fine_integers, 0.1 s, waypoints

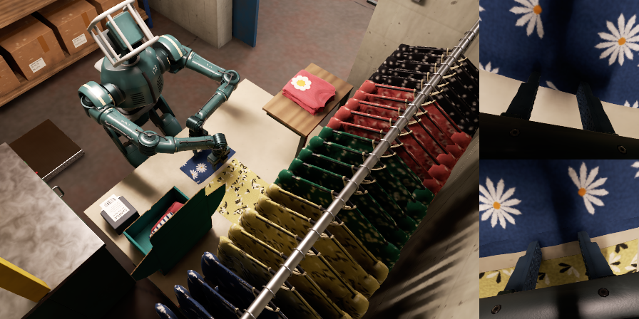R 518 40 27, -7 0 -100, 1 100 0, 46. L 395 38 26, 7 1 -100, 1 -100 -1, 46. Base. Camera 1166 -603 1501, -34 42 -84, 75 66 3
51843,4042,2660,-168,-30750,5,4564,39530,3817,2606,-31336,-134,-1073,4571,0,0,0

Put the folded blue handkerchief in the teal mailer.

51748,3882,2152,-184,-30733,-134,4564,39637,3825,2177,-31337,1,-1210,4571,-6,58,3
